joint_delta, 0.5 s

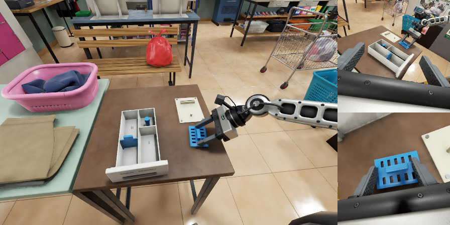R joints 48 73 -74 110 -67 39 -62, 398 -207 827, 20 69 -69, 96 -27 0, 68. L joints -3 38 43 131 -65 87 -32, 323 254 1082, 43 -87 -24, -89 -45 0, 110. Torso joints 381. Base. Head -14 45. Camera 119 -20 1256, 69 -17 -71, -24 -97 0

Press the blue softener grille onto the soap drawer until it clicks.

R503492502489500506500500
